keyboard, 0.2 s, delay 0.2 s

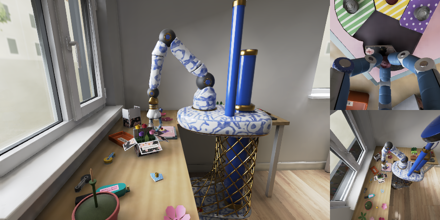R -77 406 1017, 0 100 0, 51 0 -86, 11, tips 0 -13 145, 12 7 145, -12 7 145. Base. Camera 445, 0 26 97, 100 2 0

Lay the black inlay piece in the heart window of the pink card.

> a1 f2 w2 q2 x11
